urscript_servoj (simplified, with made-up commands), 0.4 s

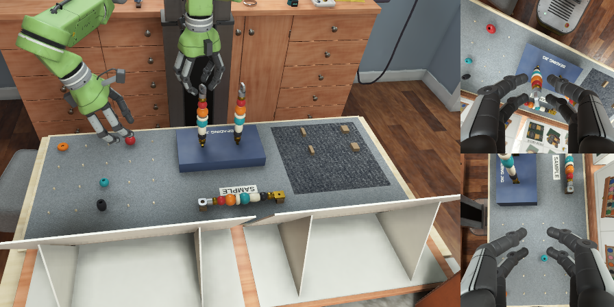R joints 17 18 76 5 73 -131 35, 585 -245 180, 0 43 -91, 100 0 0, 30, tips 18 -23 147, 18 23 147, -18 23 146, -18 -23 147. L joints -31 10 87 15 59 -146 22, 501 -56 237, 0 0 -100, -38 92 0, 29, tips 18 22 146, 18 -22 147, -18 -22 147, -18 22 147. Torso joints 812. Base. Camera 1249 -132 757, -69 16 -71, 16 99 6
right: servoj([0.2967, 0.3077, 1.3213, 0.0807, 1.2660, -2.2871, 0.6182])
right: rq_move(194)
right: set_thumb([0.018, -0.023, 0.147])
right: set_index([0.018, 0.023, 0.147])
right: set_middle([-0.018, 0.023, 0.146])
right: set_ring([-0.018, -0.023, 0.147])
left: servoj([-0.5436, 0.1711, 1.5211, 0.2639, 1.0260, -2.5544, 0.3904])
left: rq_move(197)
left: set_thumb([0.018, 0.022, 0.146])
left: set_index([0.018, -0.022, 0.147])
left: set_middle([-0.018, -0.022, 0.147])
left: set_ring([-0.018, 0.022, 0.147])
set_torso([0.812])
set_base([0.000, 0.000, 0.0000])

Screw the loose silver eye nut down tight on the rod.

right: servoj([0.2965, 0.3060, 1.3196, 0.0826, 1.2645, -2.2849, 0.6163])
right: rq_move(195)
right: set_middle([-0.018, 0.023, 0.147])
right: set_ring([-0.018, -0.024, 0.147])
left: servoj([-0.5488, 0.2544, 1.4500, 0.2335, 0.9842, -2.5039, 1.2948])
left: set_index([0.018, -0.023, 0.147])
left: set_ring([-0.018, 0.023, 0.147])
set_torso([0.813])
set_base([0.000, 0.000, -0.0001])
